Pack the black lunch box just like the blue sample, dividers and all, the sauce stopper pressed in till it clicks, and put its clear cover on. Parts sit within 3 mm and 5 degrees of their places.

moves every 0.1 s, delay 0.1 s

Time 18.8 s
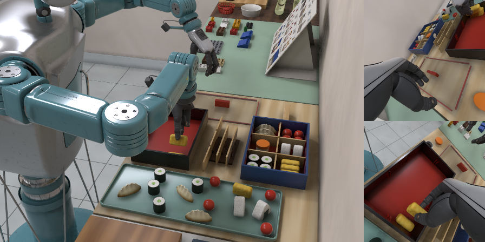C534 R496680501489590457524544586006t515531625i516562626m507544569e469629436 L516671585500600500428500569040t515480624i521426625m504426625e448627652

hold
hold
hold
R500506500
R500512500500501500500
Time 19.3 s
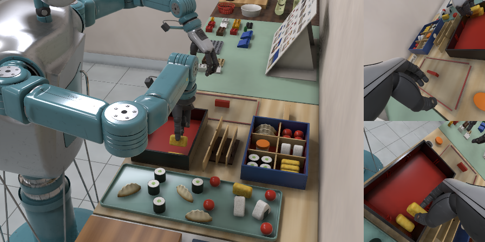C534 R497681501489590458524544587006t515531625i516562626m507544569e469629436 L516671585500600500428500569040t515480624i521426625m504426625e448627652

R500516499
R500516499
R500513499
R499508498t501504499i500496499
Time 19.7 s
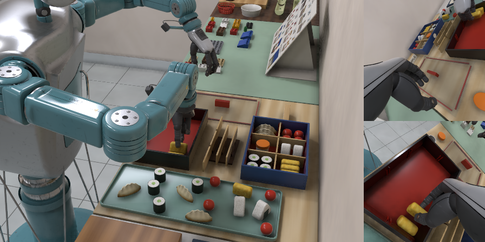C534 R496687501488590458525544586006t515531625i516562626m507544569e468632435 L516671585500600500428500569040t515480624i521426625m504426625e448627652

R499504498t500501500i500499500
Rt500499500i500501500
Rt500499500i500501500
Rt500498500i500502500
